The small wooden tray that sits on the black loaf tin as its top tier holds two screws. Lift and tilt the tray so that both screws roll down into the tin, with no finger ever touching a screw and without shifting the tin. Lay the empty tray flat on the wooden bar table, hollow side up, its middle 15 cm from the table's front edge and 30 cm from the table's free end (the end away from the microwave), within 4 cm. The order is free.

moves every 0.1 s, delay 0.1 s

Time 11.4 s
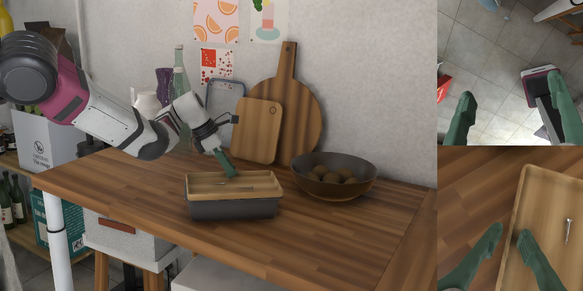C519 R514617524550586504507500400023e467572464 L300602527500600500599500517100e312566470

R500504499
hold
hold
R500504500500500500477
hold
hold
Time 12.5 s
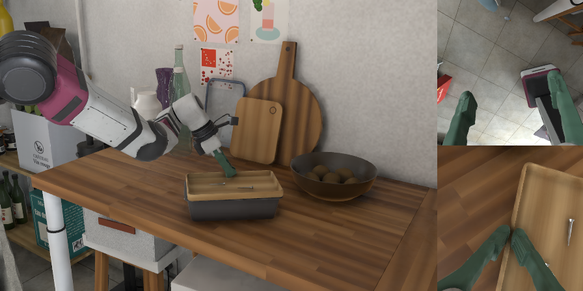C519 R514618524551586504508500400004e466573464 L300602527500600500599500517100e312566470

hold
hold
hold
hold
R500499500
R500495500
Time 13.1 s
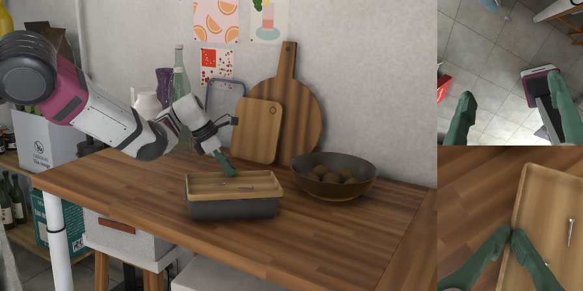C519 R514618524551586504508500400004e466573464 L300602527500600500599500517100e312566470

R500487500
R500482500
R500484499
R499489500
R500495500
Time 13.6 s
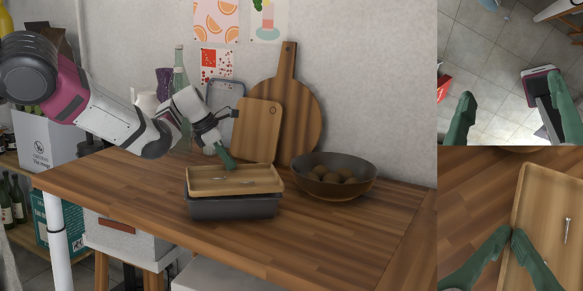C519 R514612524550586504508500400004e469571463 L300602527500600500599500517100e312566470

hold
hold
hold
R500495499502500500500
R500490500506501500500
